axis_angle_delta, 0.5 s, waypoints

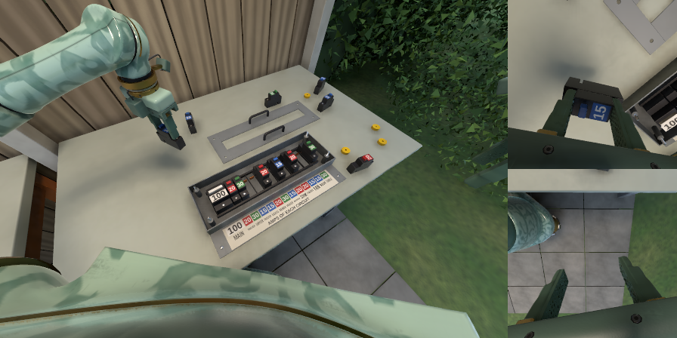R 391 -400 213, 0 0 -100, 80 -60 0, 66. L 445 300 162, -1 2 -100, -34 -94 -2, 43. Base. Head 9 56. Camera 141 11 490, 55 9 -83, 15 -99 0

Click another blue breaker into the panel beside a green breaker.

right position: 0.0 0.0 0.0; rotation: 0.88 -0.48 -0.04 0.1
left position: -4.2 -18.6 -0.1; rotation: -0.02 0.02 -1.00 26.2; gripper: 3.1
base: 0.0 0.0 0.0
head: -0.2 0.0
